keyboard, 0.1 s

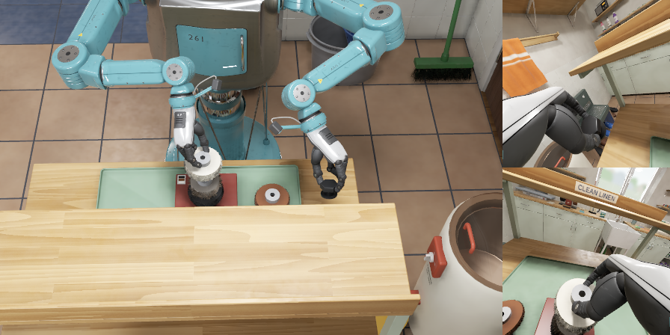R -110 1360 976, 38 91 -14, -34 0 -94, 18, tips 15 24 124, 14 70 125, 6 44 67. L 197 1314 866, 4 91 -40, -76 29 59, 19, tips 15 -23 124, 15 -70 125, 6 -44 64. Base. Camera 1572, 1 82 57, 100 -1 0

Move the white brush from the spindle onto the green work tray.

R> a5 r13 s2 x15 L> x16
